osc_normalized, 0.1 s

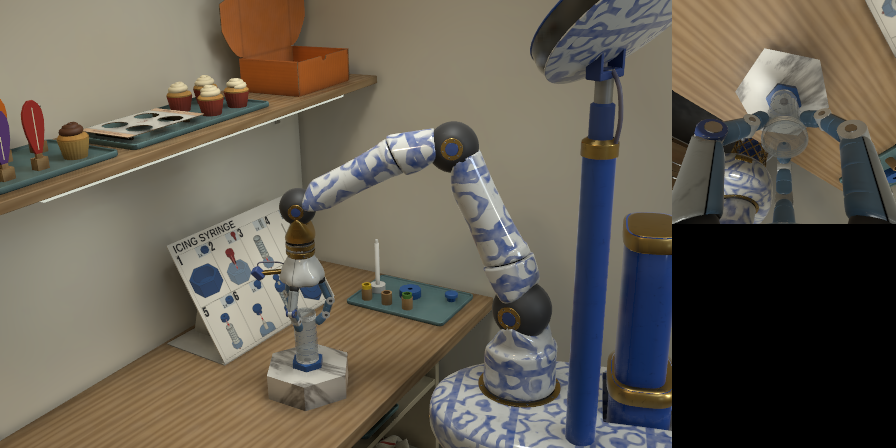R 501 12 163, 1 -1 -100, -10 -99 1, 41, tips 0 -28 145, 25 15 146, -25 14 146. Camera -40 1457 940, 29 -89 -35, -96 -29 -4

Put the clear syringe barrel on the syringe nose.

[-0.003, 0.002, -0.001, 0.007, 0.003, -0.161, 0.63, 0.000, 0.000, 0.000, 0.000, 0.000, 0.000, 0.000, 0.000, 0.000]
